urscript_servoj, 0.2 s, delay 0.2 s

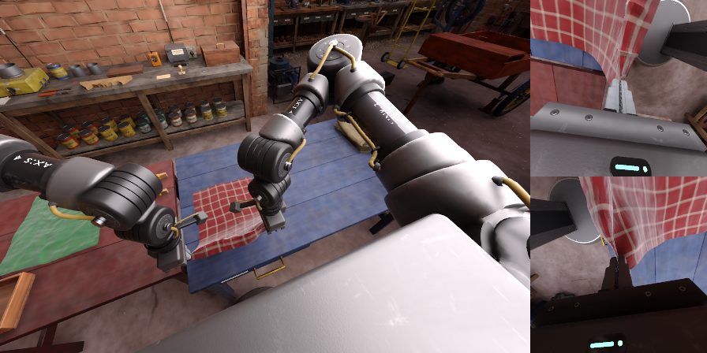R joints 100 11 -112 138 -69 -8 123, 328 -119 984, 0 1 -100, 100 0 0, 3. L joints 100 13 -112 139 -70 -7 123, 330 128 985, -1 0 -100, -100 -1 1, 2. Torso joints 816. Base. Camera 120 -27 1506, 58 -23 -78, -37 -93 0
servoj([1.7457, 0.1963, -1.9558, 2.4132, -1.1993, -0.1385, 2.1527]) # right
rq_move(249) # right
servoj([1.7437, 0.2226, -1.9512, 2.4196, -1.2150, -0.1292, 2.1465]) # left
rq_move(250) # left
set_torso([0.816])
set_base([0.000, 0.000, 0.0000])

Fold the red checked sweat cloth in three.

servoj([1.6504, 0.2170, -2.0167, 2.3799, -1.2104, -0.2530, 2.0961]) # right
rq_move(251) # right
servoj([1.6450, 0.1867, -1.9935, 2.3419, -1.2197, -0.2182, 2.1050]) # left
rq_move(254) # left
set_base([0.000, 0.000, -0.0002])
